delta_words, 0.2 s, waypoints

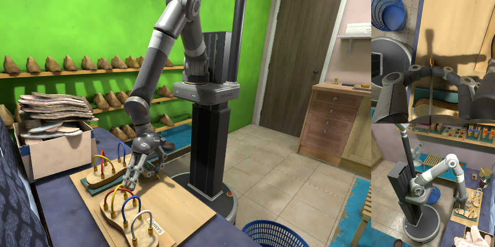R -114 462 645, 21 96 -17, -63 0 -78, 0, tips 0 -15 160, 30 125 157, 0 7 162, -30 121 160. Base. Camera 498, 1 36 93, 100 -3 0

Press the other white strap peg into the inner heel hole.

R left 1 up 16 away 1t500510494i500494505m500485491r500500499 B500500500
